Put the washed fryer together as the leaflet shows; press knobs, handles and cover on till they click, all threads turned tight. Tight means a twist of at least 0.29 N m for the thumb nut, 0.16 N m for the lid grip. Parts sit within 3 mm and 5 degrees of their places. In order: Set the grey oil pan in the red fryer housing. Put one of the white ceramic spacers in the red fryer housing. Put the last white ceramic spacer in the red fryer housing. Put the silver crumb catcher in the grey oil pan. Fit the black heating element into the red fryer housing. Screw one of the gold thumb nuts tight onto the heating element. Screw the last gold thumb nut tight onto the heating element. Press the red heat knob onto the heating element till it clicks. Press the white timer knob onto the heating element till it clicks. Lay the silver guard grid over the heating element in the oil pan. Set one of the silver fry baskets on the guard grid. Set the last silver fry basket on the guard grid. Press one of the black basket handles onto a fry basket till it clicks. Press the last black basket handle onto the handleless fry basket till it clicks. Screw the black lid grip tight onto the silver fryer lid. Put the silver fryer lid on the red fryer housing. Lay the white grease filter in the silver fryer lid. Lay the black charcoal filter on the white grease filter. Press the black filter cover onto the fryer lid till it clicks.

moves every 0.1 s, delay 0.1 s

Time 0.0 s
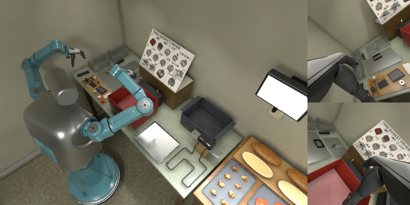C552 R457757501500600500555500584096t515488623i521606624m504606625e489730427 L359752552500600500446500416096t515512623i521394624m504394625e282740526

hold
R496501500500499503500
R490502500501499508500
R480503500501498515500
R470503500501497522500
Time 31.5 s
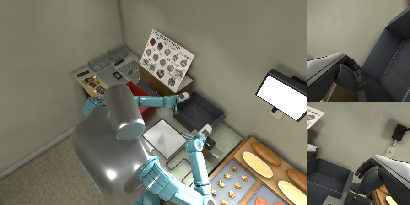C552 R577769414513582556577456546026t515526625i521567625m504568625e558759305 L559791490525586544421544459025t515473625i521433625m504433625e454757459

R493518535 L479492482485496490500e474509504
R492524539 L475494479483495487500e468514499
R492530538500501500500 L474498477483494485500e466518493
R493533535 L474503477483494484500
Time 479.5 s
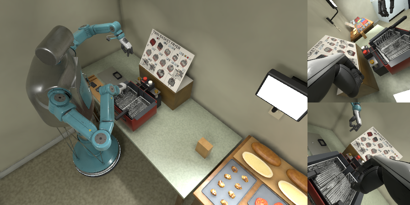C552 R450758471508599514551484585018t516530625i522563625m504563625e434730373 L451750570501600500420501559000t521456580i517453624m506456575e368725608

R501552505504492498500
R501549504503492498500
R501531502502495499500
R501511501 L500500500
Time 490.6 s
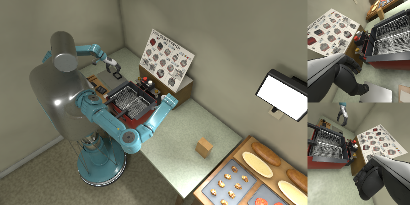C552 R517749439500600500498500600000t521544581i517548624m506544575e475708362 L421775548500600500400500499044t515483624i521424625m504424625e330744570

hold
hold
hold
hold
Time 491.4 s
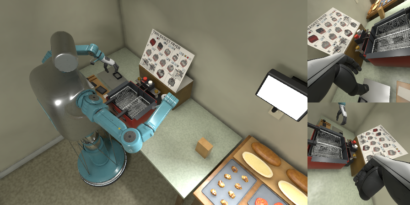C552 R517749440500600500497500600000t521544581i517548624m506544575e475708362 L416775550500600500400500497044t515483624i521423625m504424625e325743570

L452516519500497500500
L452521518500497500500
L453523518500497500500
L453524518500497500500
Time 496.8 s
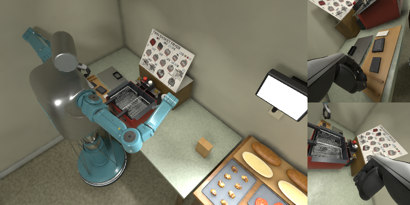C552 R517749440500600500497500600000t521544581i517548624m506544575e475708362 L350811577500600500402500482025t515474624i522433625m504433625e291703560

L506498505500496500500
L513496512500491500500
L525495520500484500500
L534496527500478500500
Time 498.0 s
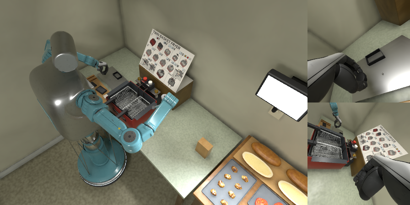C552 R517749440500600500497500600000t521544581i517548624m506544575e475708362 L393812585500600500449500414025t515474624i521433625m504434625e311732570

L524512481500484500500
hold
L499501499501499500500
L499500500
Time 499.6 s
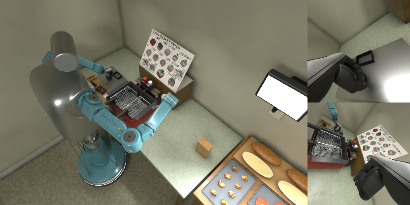C552 R517749440500600500497500600000t521544581i517548624m506544575e475708362 L402821578499600500467499406025t516474624i521433625m504434625e326747567

hold
L500501500500508500500e496493503
L499501500500516500500t501477493
L499501500500524500500
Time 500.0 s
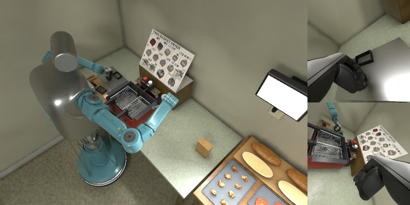C552 R517749440500600500497500600000t521544581i517548624m506544575e475708362 L402822578500600500460500409025t516474624i521433625m504434625e325747568

L499501500500528500500
L499501500500531500500
L499501500500532500500
L499501500500534500500
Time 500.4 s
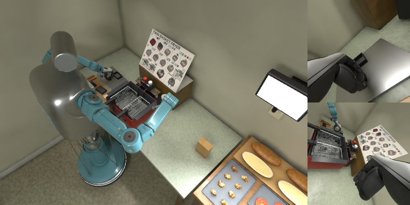C552 R517749440500600500497500600000t521544581i517548624m506544575e475707362 L402822578500600500426500433025t515474624i521433625m504434625e319741569

L499501500500535500500
L500501501499529500500
L500501501500520500500e507486508
L500501501500510500500
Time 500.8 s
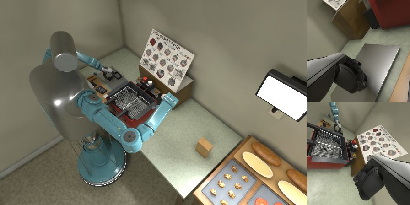C552 R517749440500600500497500600000t521544581i517548624m506544575e475707362 L401822578500600500404500471025t515474624i521433625m504434625e318734572

hold
hold
L500501501500500500500
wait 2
L500501501500499500500t500482495i500511497m501505499
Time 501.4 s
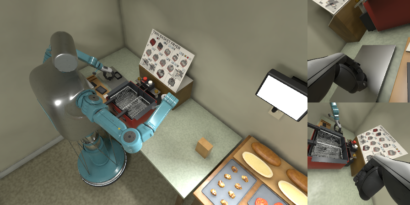C552 R517749440500600500497500600000t521544581i517548624m506544575e475708362 L401822578500600500403500477025t515474624i521433625m504434625e319731573

L500501501500497500500t500494499i500504499m500502500
L500501500500491501500t500501500i500499500m500499500
L500501500500482501500t500501500
L500502500500465501500t500502500i499498500m500498500
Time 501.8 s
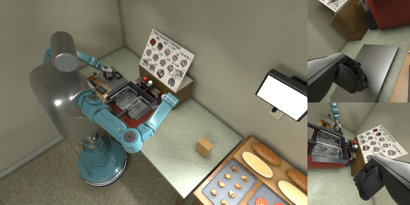C552 R517749440500600500497500600000t521544581i517548624m506544575e475708362 L402822578500600500405500469028t515475624i521432625m504432625e318732572

L500501501500450500500t501502500i499498500m500498500
L500500501501442499500t501503500i500497500m500497500e518530491
L501499501501439500500
L501499501501438500500
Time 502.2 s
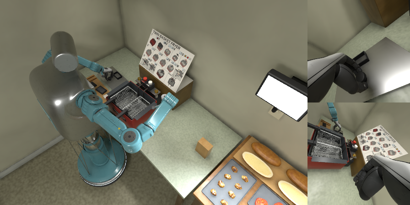C552 R517749440500600500497500600000t521544581i517548624m506544575e475708362 L401822578500600499449499414033t516478624i521429625m504430625e321742569

L500500500501438500500
L500500500500439500500e545530484
L500499500500439501500
L501499500500439501500t499500500
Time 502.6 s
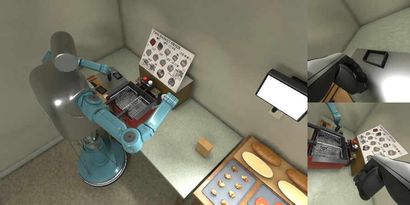C552 R517749440500600500497500600000t521544581i517548624m506544575e475708362 L401822579501600499534499406035t516479624i521428625m504429625e337756563

L500500499500440501500e545507488
L500500499500447501500e538489502
L500498500501457501500e529483508
L500499500500469501500e519488505
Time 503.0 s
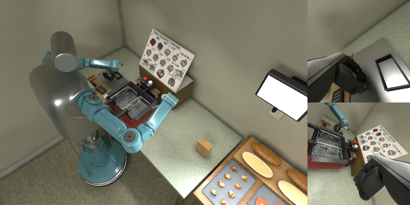C552 R517749440500600500497500600000t521544581i517548624m506544575e475708362 L402822579500600500592500461035t515479624i521428625m504429625e354759559

L500500500500479500500
L500500500500489500500
L500500500500496500500
hold
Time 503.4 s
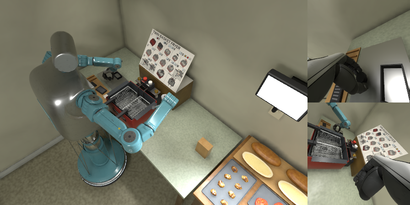C552 R517749440500600500497500600000t521544581i517548624m506544575e475708362 L401822578500600500599500487035t515479624i521428625m504429625e360756560

hold
L500500500500503500500t500497500i500503500m501502500
L500500500500505500500t500495500i500505500m501505500e498497504
L500500500500511500500t500495500e495496505
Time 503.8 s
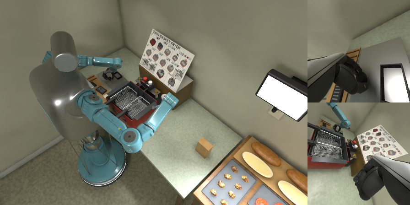C552 R517749440500600500497500600000t521544581i517548624m506544575e475708362 L401822578500600500599500484033t515477624i521429625m504429625e360756560

L500499500500520500500t501488497i500508498m500504499
L500499500500536500500t502474492i500517495m500507497
L500500500500549500500t503467487i499522492m500510496
L500500500500555500500t502472490i499519494m500508497e470486516
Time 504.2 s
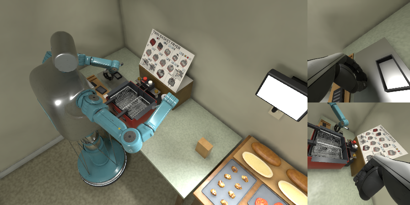C552 R517749440500600500497500600000t521544581i517548624m506544575e475708362 L402822579500600500585500447025t515473624i522432625m504433625e356755562

L500500500500556500500t502473491m500509497
L500500500500557500500t502476492i499517495m500508497
L500500500500557500500t502480494i499514496m501507498e462477514
L500500500499557500500t501485496i500511497m501505499
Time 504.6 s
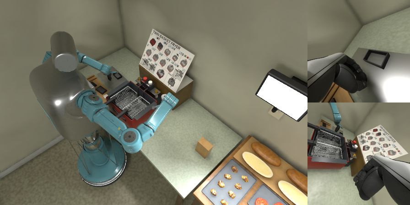C552 R517749440500600500497500600000t521544581i517548624m506544575e475708362 L402822578500600500518500402025t515473624i521432625m504433625e342748568

L500500500499556500500t500489497i500509498m501503499
L500500500500556500500t500491498i500507498e465473506
L500500499500555499500t500493498i500506498m500502499
L500500499499549499500t500491498i500507498m500503499
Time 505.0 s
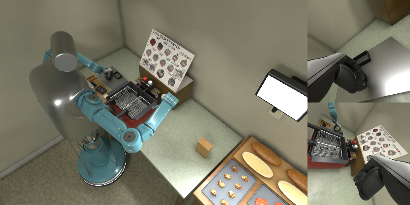C552 R517749440500600500497500600000t521544581i517548624m506544575e475708362 L401822578499600500440500420026t515474624i521432625m504433625e327738573

L500499500499541500500t500487497i500510498m500504499
L501499501500530500500t501481495i499514497m500507498
L501499501500520499500t501478493i499516495m500508497
L500499501500510499500t501478494i499515496m500507498
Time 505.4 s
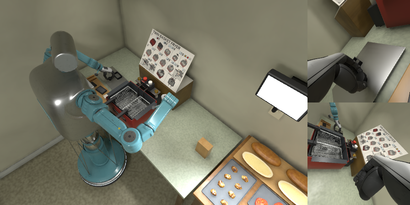C552 R517749440500600500497500600000t521544581i517548624m506544575e475707362 L401822578500600500407500462026t515474624i521433625m504433625e321730574

L500500501500504500500t501481495i499512496m501506498
Lt501484496i499511497m501505499
Lt500487497i499509498m500504499
Lt500491498i500506499m500503499
L500500500500498500500t500497499i500502499m500501499
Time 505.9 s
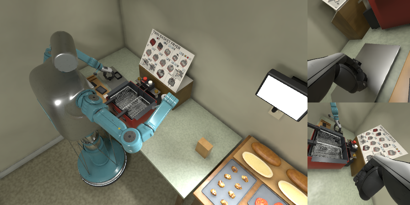C552 R517749440500600500497500600000t521544581i517548624m506544575e475707362 L401822578500600500405500468026t515474624i521432625m504433625e322729574

L500500500500496500500t500500499i500500499m500499500
L500500500500491500500t500501500i500499500m500499500
L500500500500483500500t500501500i500498500m500498500e500507498
L500500499500466500500t500502500i500497500m500497500
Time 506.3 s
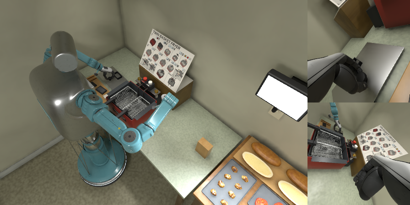C552 R517749440500600500497500600000t521544581i517548624m506544575e475707362 L401822578500600500409500459029t515476624i521431625m504432625e321730574

L501500500500451500500t501503500i500497500m500497500e514522496
L501500500500443500500i500498500
L501500501500442500500t500501500
L500500500500442500500e538526493
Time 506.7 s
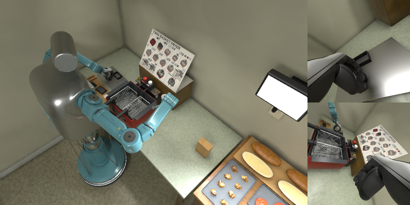C552 R517749440500600500497500600000t521544581i517548624m506544575e475708362 L402822578500600499457499410035t515479624i521428625m504429625e326738572

L500500500500442501500
L500500500501442501500
L500501499500442501500e540522485
L500501499500442501500
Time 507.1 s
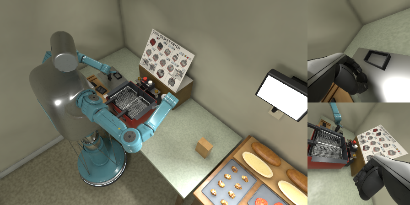C552 R517749440500600500497500600000t521544581i517548624m506544575e475708362 L402822579501600500540500408035t515479624i521428625m504429625e342749568

L500500500500443501500
L499500499500450501500
L500500499500460500500e521505491
L500500500500471500500
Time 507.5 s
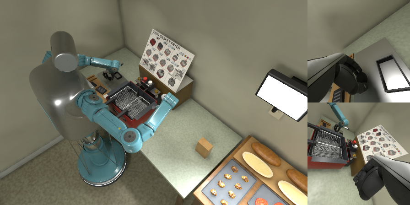C552 R517749440500600500497500600000t521544581i517548624m506544575e475708362 L401822578500600500593500462035t515479624i521428625m504429625e355756561

L500500501500480500500
L500500500500490500500
hold
hold
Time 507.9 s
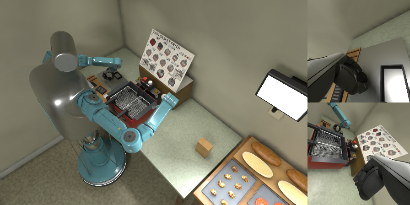C552 R517749440500600500497500600000t521544581i517548624m506544575e475708362 L401822578500600500599500487035t515479624i521428625m504429625e360756560

L500501500500502500500t500497500i500502500m500503500
L500501501500505500500t500495500i500505500m500505500
L500501500500512500500
L500500500500520500500t500496499i500502499m500501499e491496507
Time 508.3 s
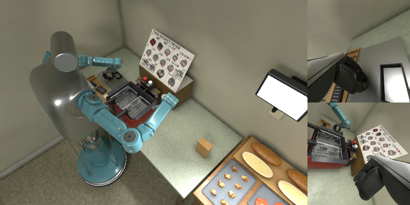C552 R517749440500600500497500600000t521544581i517548624m506544575e475708362 L401822579500600500598500481030t515476624i521431625m504432625e360756560

L500500501500535500500t502481495i499511497m500506498
L501500501500549500500t503467488i499521493m501510496
L500500500500556500500t503467487i499521493m501511496e470486515
L500500500500556500500t503466486i499522492m501512495
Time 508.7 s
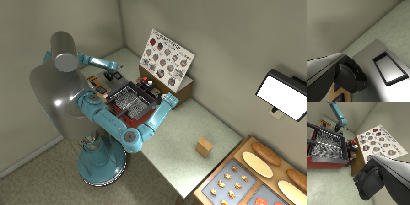C552 R517749440500600500497500600000t521544581i517548624m506544575e475708362 L402822579500600500572500431025t516473624i521433625m504433625e353754564

L500500500500556500500t502468487i499521493m500512496
L500500500500557499500t502472489i499519494m500511496e461477514
L500500500500557499500t501477492i500515495m501508497
L500500500499556500500t500483495i500512497m501506498
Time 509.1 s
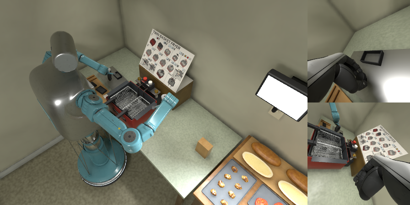C552 R517749440500600500497500600000t521544581i517548624m506544575e475708362 L402822578500600500498500400024t516472624i521432625m503433625e338746570

L500500500499556500500t499487497i500509498m501505499e465473507
L500500500500556500500t499490498i499507499m500504499
L500500500500550499500t499491498i499505499
L500500500500541499500t499492498i500505499
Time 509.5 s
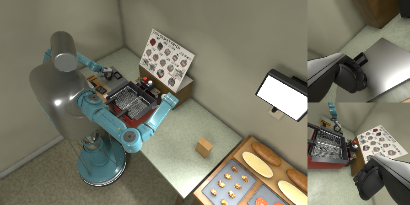C552 R517749440500600500497500600000t521544581i517548624m506544575e475708362 L401822578499600501426500433026t515474624i521432625m504433625e324735573

L500500500499529500500
L500500500499520500500
L500500500500511500500m501504499
Lt500490498
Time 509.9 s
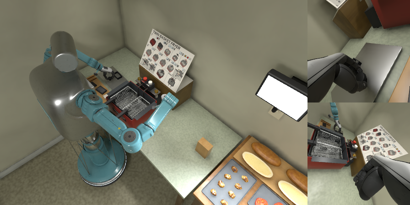C552 R517749440500600500497500600000t521544581i517548624m506544575e475708362 L401822578500600500406500467026t515474624i521432625m503433625e321729574

L501500500500500500500i499506499
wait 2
L500500500
Lt500495499i500503499m500502499
L500500500500499500500t500499500i501500500m500499500
L500500500500494500500t500501500i500499500e501501500
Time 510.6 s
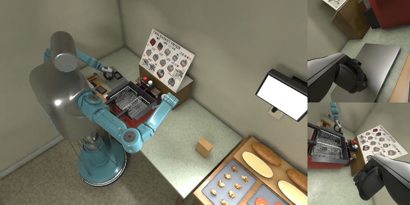C552 R517749440500600500497500600000t521544581i517548624m506544575e475708362 L401822578500600500405500468027t515475624i521432625m504433625e322729574

L500500500500487500500t500502500i500498500m500498500
L500500500500474500500t500502500i499498500m500498500
L501500500500458500500t500503500i500497500m500497500
L501500501500446500500t500502500i500498500e519524496
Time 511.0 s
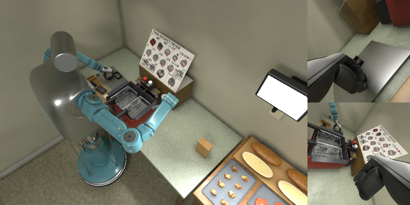C552 R517749440500600500497500600000t521544581i517548624m506544575e475708362 L401822578500600500418500442032t515477625i521430625m504430625e321731574

L501500501500442500500
L501500501500442500500
L500500500500442501500e539526492
L499500500501442501500
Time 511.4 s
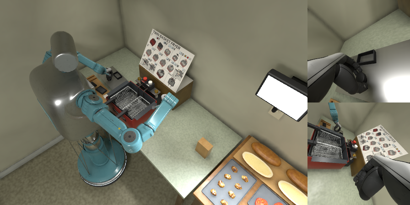C552 R517749440500600500497500600000t521544581i517548624m506544575e475708362 L402822579501600499488499401035t514478624i521428625m504428625e331742571

L500500500501442501500t501500500
L500501500500442501500e539519485
L500500500499442501500
L500499500500447501500
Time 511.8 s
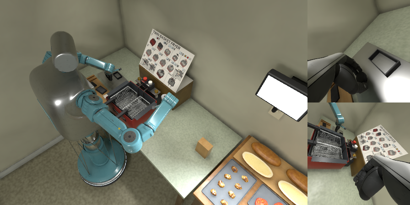C552 R517749440500600500497500600000t521544581i517548624m506544575e475708362 L401822579501600500567500425035t515478624i521428625m504428625e348752566

L500501499500455501500
L500501499500465500500
L500500500500475500500e512500496
L500499500500485500500
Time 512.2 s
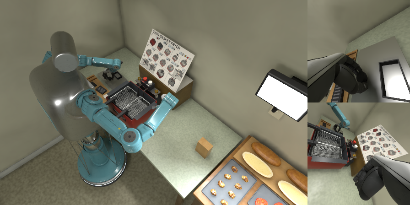C552 R517749440500600500497500600000t521544581i517548624m506544575e475708362 L401822578500600500597500478035t515478624i521428625m504428625e358756560

hold
hold
hold
L500501501501502500500t500495500i500505500m500505500
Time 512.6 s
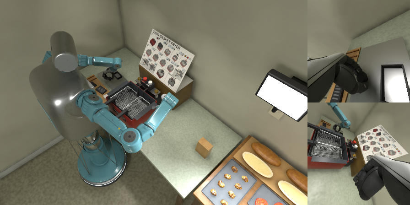C552 R517749440500600500497500600000t521544581i517548624m506544575e475708362 L401822578500600500599500486035t515478624i521428625m504428625e360756560

L499501501501505500500t501487497i500508498m500505498
L499501500500512500500t500498500i500502500m500502500
L500500500500520500500t500495499i500503499m500501499
L500500500500535500500t500482495i499513497m500506499
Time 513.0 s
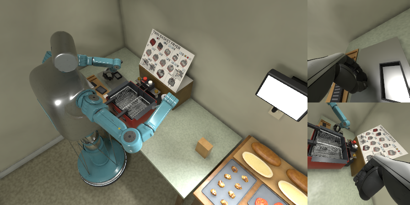C552 R517749440500600500497500600000t521544581i517548624m506544575e475708362 L401822579500600500597500474029t516475624i521431625m504432625e359756560

L500500500500549500500t502468488i499522493m501511496e475490514
L500500500500555500500t503463484i499525490m501513495
L500500500500556500500t502466486i499523492m501511496
L500500500500557500500t502469488i499521493m500510497e464480515
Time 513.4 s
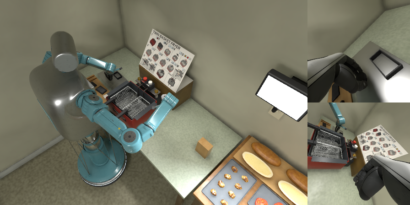C552 R517749440500600500497500600000t521544581i517548624m506544575e475708362 L402822579500600500557500418024t516473624i522433625m504434624e350752565

L500500500500557500500t501473490i499518494m500509497
L500500500499557500500t501479494i499514496m500507498
L500500500499556500500t500485496i499511497m501505498e462473510
L500500500500556500500t499490497i499508498m501503499
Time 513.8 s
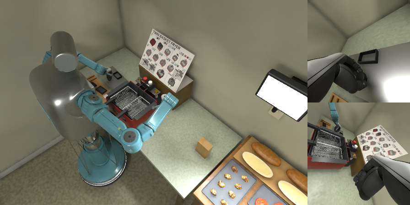C552 R517749440500600500497500600000t521544581i517548624m506544575e475708362 L401822578500600500477500403025t516473624i522432625m504433625e334744571

L500500500500556499500t499492498i499506499m501502499
L500500500499550499500t499494498i499505499
L500500501499541499500t500489498i500508498m500504499e492479505
L500500501500529500500t501483496i500513497m500506498
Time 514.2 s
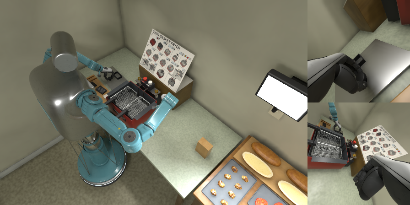C552 R517749440500600500497500600000t521544581i517548624m506544575e475708362 L401822578500600500416500445027t515474624i521432625m504432625e322733573

L500499501500520500500t502477493i499516495m500508497
L500500501500510500500
Lt501479494i499514496
L501500501500500500500t501481494i500513496m501506498
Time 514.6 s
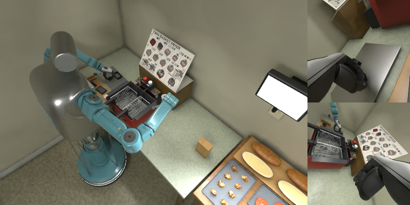C552 R517749440500600500497500600000t521544581i517548624m506544575e475708362 L401822578500600500405500468025t516473624i521433625m504433625e322728575

Lt500482495i500512497
Lt500487497i499509498m500504499
L500500500500499500500t500495499i499503499m500502499
L500500500500497500500t500501500i499500500m499500500
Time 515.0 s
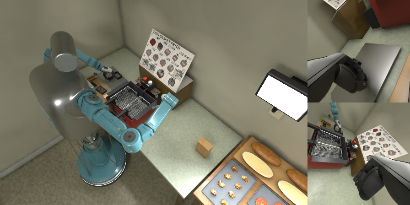C552 R517749440500600500497500600000t521544581i517548624m506544575e475708362 L401822578500600500405500468026t516474624i521433625m504433625e322728575

L500500500500491500500t500501500i500499500m500499500
L500500500500482500500t500501500i500498500m500498500
L500501500500466500500t501502500i500497500m500497500
L501501500500451500500e512523495
